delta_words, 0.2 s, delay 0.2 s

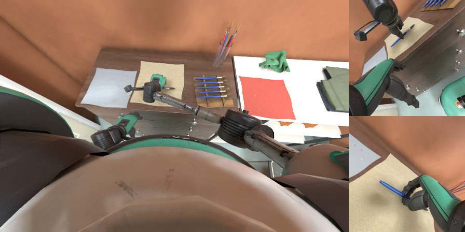R -98 551 405, 2 97 23, 10 -23 97, 6, tips 15 37 124, 24 58 126, 6 58 126, -10 43 56, -22 42 51. L -186 553 162, 0 100 0, -15 0 -99, 96, tips 15 12 123, 21 -106 124, 4 -106 125, -13 -107 122, -28 -104 102. Base. Head 9 66. Camera 720, 0 92 38, 100 0 0

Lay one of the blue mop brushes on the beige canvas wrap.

R right 0 open 11t500493500i500505500m500505500r500498508l501497508 L right 0 E499500
